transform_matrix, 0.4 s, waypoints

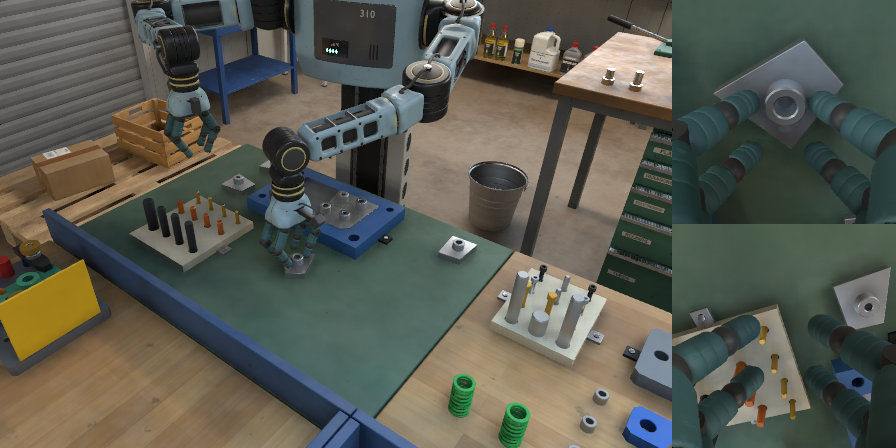R 432 -257 1016, 0 0 -100, -83 56 0, 27, tips 19 -22 131, 19 22 131, -19 22 131, -19 -21 131. L 580 35 910, 0 0 -100, 90 -44 0, 28, tips 19 22 131, 19 -22 131, -19 -22 131, -19 22 131. Base. Camera 1346 405 1570, -77 -28 -57, -35 94 1
right matrix: -0.560 -0.829 0.002 0.432 -0.829 0.560 0.002 -0.257 -0.003 0.000 -1.000 1.016; gripper: 0.027; thumb: 0.019 -0.022 0.131; index: 0.019 0.022 0.131; middle: -0.019 0.022 0.131; ring: -0.019 -0.021 0.131
left matrix: 0.442 0.897 0.001 0.580 0.897 -0.442 0.000 0.035 0.001 0.001 -1.000 0.910; gripper: 0.028; thumb: 0.019 0.022 0.131; index: 0.019 -0.022 0.131; middle: -0.019 -0.022 0.131; ring: -0.019 0.022 0.131
base: 0.000 0.000 0.000

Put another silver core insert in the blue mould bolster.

right matrix: -0.560 -0.829 0.002 0.433 -0.829 0.560 0.003 -0.257 -0.004 0.000 -1.000 1.016; thumb: 0.019 -0.021 0.131; ring: -0.019 -0.022 0.131
left matrix: 0.441 0.897 0.003 0.581 0.897 -0.441 0.001 0.036 0.002 0.002 -1.000 0.910; gripper: 0.017; thumb: 0.019 0.017 0.131; index: 0.019 -0.016 0.131; middle: -0.019 -0.017 0.131; ring: -0.019 0.017 0.131
